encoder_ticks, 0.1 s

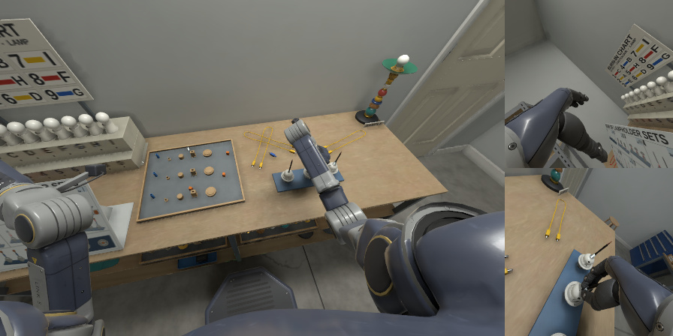R joints 29 36 -40 75 -16 -109 94, 506 -360 104, 0 -1 -100, -9 -100 1, 1, tips 16 37 124, 23 52 124, 6 54 126, -10 42 56, -22 41 51. L joints 82 28 -72 134 -39 -82 33, 398 457 393, 34 71 -62, -45 -46 -77, 96, tips 15 12 123, 21 -106 124, 4 -106 125, -13 -107 122, -28 -104 102. Torso joints 608. Base. Head -11 54. Camera 105 -15 710, 58 -12 -81, -20 -98 0
2382,2458,1595,2898,1870,804,3122,1,16,37,124,23,52,124,6,54,126,-10,42,56,-22,41,51,2977,2365,1226,3578,1603,1111,2427,96,15,12,123,21,-106,124,4,-106,125,-13,-107,122,-28,-104,102,608,0,0,2048,1919,2658

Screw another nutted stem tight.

2381,2458,1595,2898,1870,802,3120,0,15,42,123,23,50,124,6,47,123,-10,43,56,-21,41,51,2977,2364,1225,3578,1603,1112,2427,96,15,12,123,21,-106,124,4,-106,125,-13,-107,122,-28,-104,102,608,0,0,2048,1919,2658
